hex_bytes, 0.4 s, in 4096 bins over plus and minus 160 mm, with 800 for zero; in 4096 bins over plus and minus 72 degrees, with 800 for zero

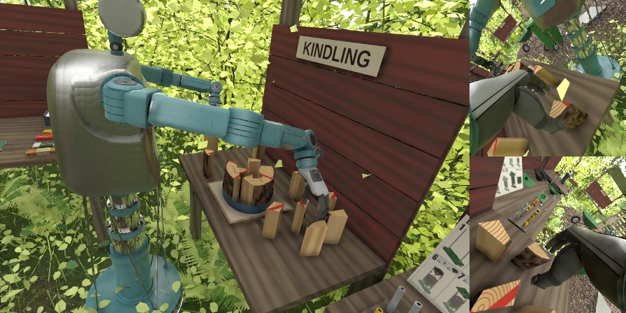R 297 518 673, -1 100 0, 33 1 -94, 67, tips 15 6 125, 21 88 126, 4 88 126. L -90 524 1313, 0 100 0, -4 0 100, 74, tips 15 -2 124, 21 -92 126, 4 -91 126. Base. Camera 1487, 4 46 89, 100 -8 0

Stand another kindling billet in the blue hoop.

89296A83C8008018954C18008008008008008008008008008008008008008008003A1800800800800800800800800800800800800
